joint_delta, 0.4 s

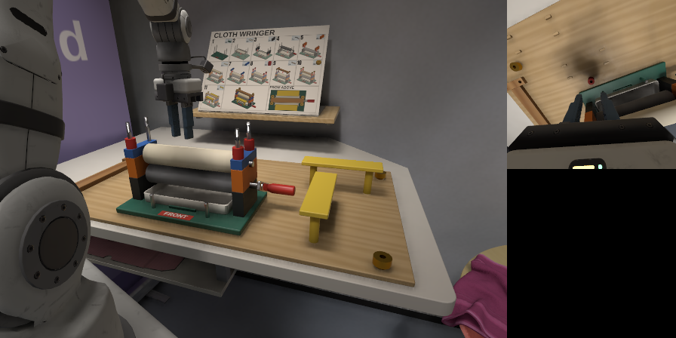R joints -33 17 108 0 56 -149, 457 264 136, -2 0 -100, 4 -100 0, 34. Torso joints 380. Camera 41 -282 299, 73 58 -36, 62 -79 -2

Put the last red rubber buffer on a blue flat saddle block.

R500554543499398478500
